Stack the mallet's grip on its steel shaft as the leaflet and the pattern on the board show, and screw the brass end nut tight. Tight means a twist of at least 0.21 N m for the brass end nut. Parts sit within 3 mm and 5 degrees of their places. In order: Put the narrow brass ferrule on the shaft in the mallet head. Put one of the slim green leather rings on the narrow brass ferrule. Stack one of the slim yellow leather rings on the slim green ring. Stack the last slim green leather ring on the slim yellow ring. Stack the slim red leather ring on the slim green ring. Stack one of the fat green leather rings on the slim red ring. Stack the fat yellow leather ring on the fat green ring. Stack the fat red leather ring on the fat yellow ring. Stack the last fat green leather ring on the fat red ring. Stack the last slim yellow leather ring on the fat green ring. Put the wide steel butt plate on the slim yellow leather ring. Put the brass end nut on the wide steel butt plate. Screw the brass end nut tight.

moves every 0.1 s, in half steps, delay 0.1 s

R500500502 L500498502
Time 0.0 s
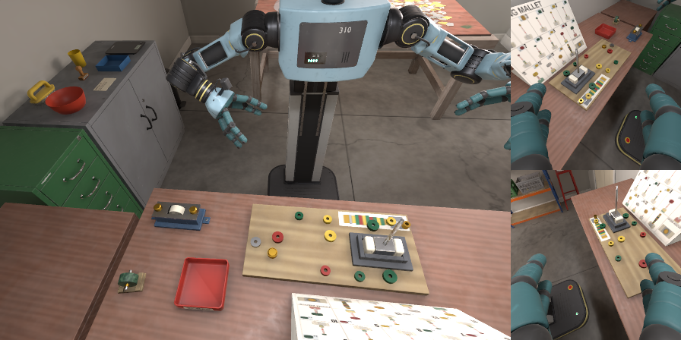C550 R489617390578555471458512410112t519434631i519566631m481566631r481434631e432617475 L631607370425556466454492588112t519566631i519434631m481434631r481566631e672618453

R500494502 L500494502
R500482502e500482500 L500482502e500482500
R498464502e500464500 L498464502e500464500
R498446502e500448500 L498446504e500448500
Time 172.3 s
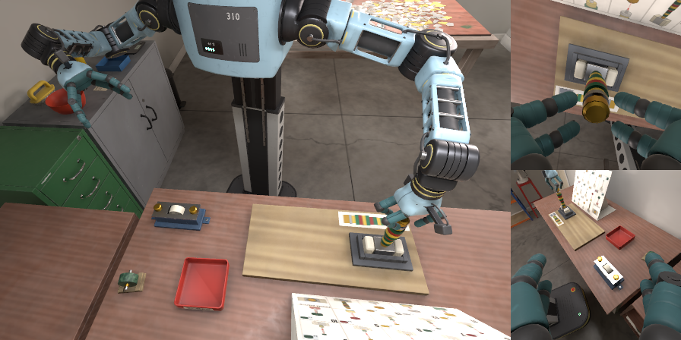C550 R395596389567555451435512425112t519434631i519566631m481566631r481434631e364596486 L578639325500600500401500489034t519525609i519474610m481475609r481525609e595578400

L507418549486500501500
L513422567482500503500
L519438585479498504500
L521454594476498504500e487566611
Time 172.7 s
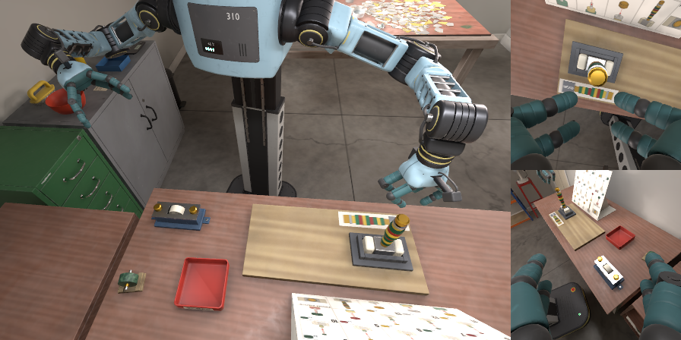C550 R395596389567555451435512425112t519434631i519566631m481566631r481434631e364596486 L579628333498600490401497490034t519525609i519474610m481475609r481525609e596588409

L522468600475498503500e478558619
L520478599477498502500
L518486586480500502500
L513494570486500501500
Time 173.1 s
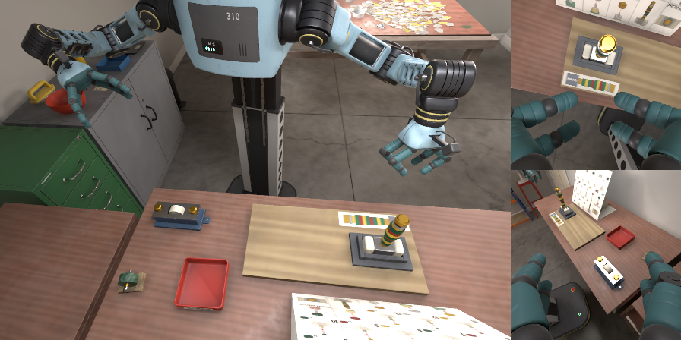C550 R395596389567555451435512425112t519434631i519566631m481566631r481434631e364596486 L583622349496597475401493489034t519525609i519474610m481475609r481525609e592599429

L506498543492500501500
hold
hold
hold
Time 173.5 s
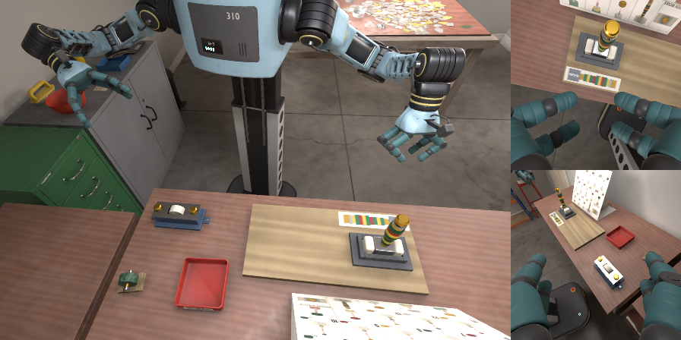C550 R395596389567555451435512425112t519434631i519566631m481566631r481434631e364596486 L584621356495595470401492490034t519525609i519474610m481475609r481525609e587604440

L502500501
hold
L499500494501496496500t500498499i500503499m500503499r500497499
L497500482504488488500t500493497i500511495m500511495r500489495
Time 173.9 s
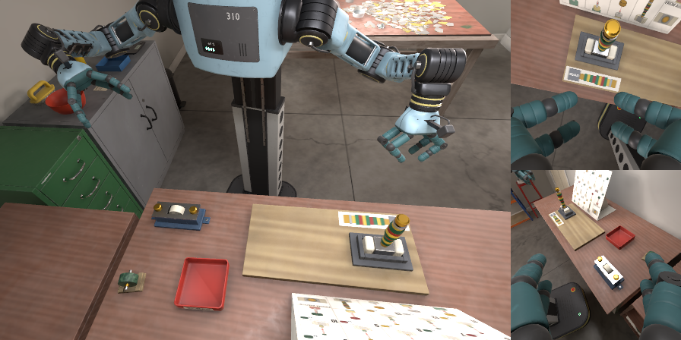C550 R395596389567555451435512425112t519434631i519566631m481566631r481434631e364596486 L584622356496595470401492489034t519525609i519475610m481475609r481525609e587604440

L493500461510478485500t500497499i500504498m500504498r500496498
L491502438513470490500t500492496i500511494m500511494r500489494e543450424
L488504429514468499500t500501502i500497502m500497503r500503503e544438417
L490506436512470502500t500502502m500496503r500504503
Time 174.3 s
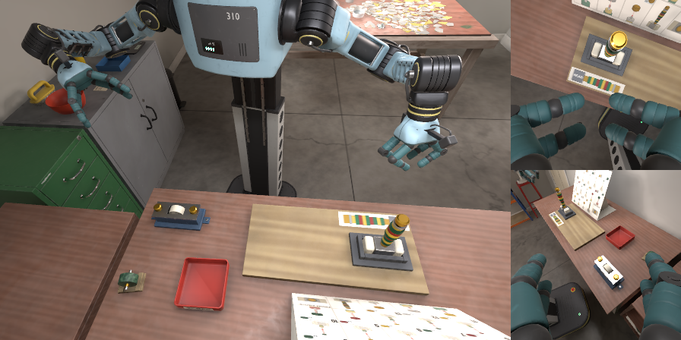C550 R395596389567555450435512425112t519434631i519566631m481566631r481434631e364596486 L583622348505597476403499477019t519519607i519483606m481484605r481516605e591600433

L490506446510472503500
L491504454507474503500
L491506457509474505500
L491510457508474506500
